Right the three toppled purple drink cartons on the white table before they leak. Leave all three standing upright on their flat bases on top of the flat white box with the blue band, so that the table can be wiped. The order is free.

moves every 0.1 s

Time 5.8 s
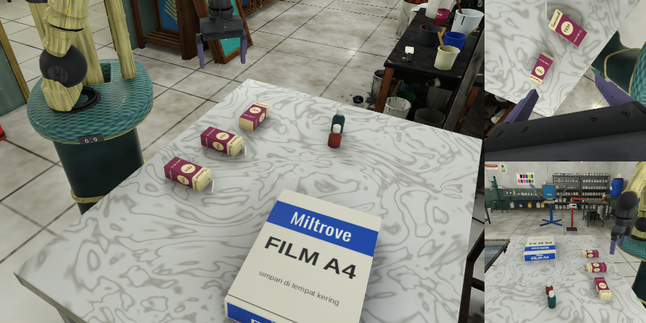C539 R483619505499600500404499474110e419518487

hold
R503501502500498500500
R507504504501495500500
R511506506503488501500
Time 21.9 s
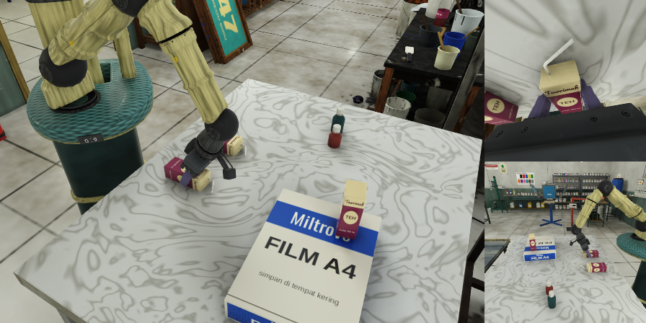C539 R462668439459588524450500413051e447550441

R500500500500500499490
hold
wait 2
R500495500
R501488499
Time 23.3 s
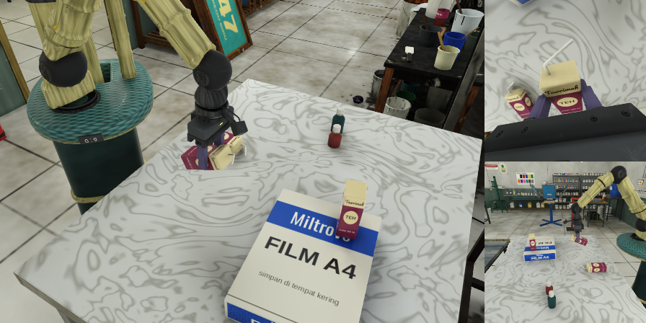C539 R479640422492600505448500415051e430532448

R540481459487502479500
R541484458487502480500
R541487459486502480500
R541490458486502480500
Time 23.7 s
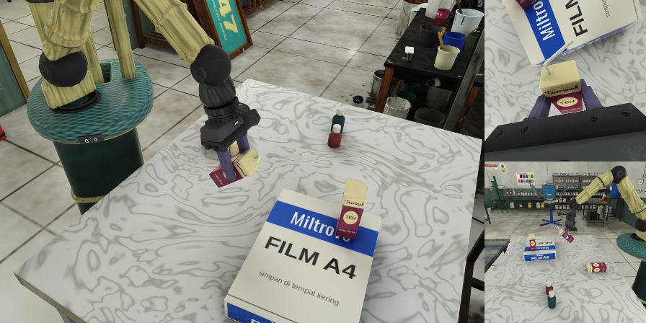C539 R496633404521597486445500416051e428531447

R540492457486502480500
R540494456486502479500
R541496457486502478500
R540498458485503478500
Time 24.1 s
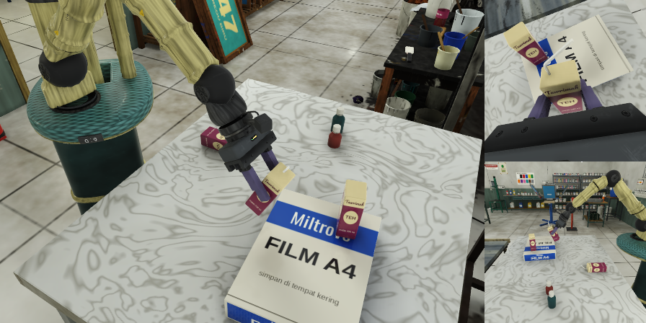C539 R514631386548581467443500418051e432537441

R538500460484503478500
R535502464485502479500
R528504470487502483500
R522505475490502487500
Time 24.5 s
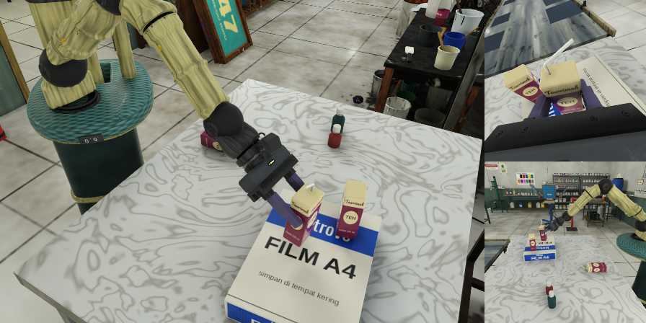C539 R529632369568553449440500420051e441548436

R515506484494501492500
R509506491497500496500
R503503496
hold
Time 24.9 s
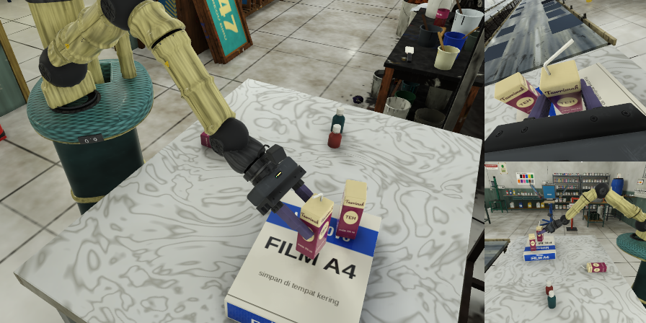C539 R533633365570547447439500420051e445554433

hold
hold
R500506500
R500511500
R500513500
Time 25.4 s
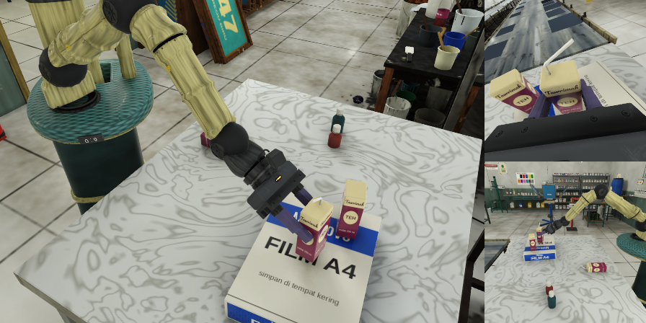C539 R533636365570547447440500420051e445555433

R500512501
R500509501
R500506500
R499503500
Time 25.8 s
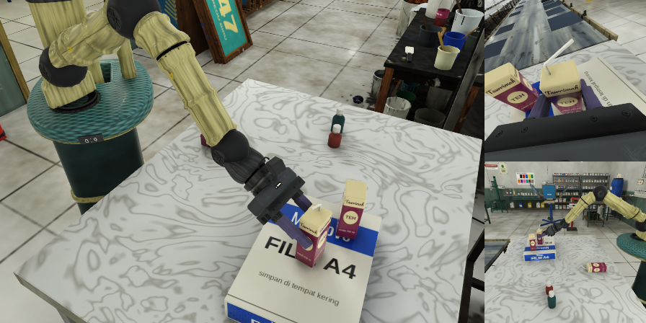C539 R533640365570547447440500420051e447558432

R499501500500500500538
R499501501
R499500501
hold
